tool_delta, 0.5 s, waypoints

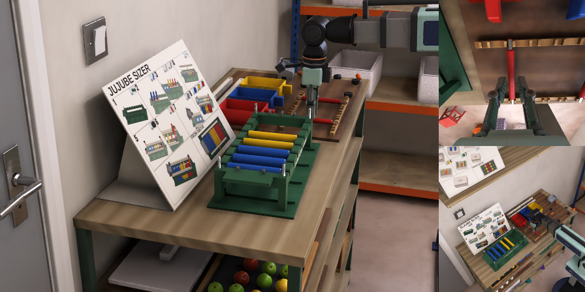R 250 624 1639, 0 100 0, 31 0 95, 25. Base. Camera 1526, 0 41 91, 100 1 0

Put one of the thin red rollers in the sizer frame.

R501499516 B500500500
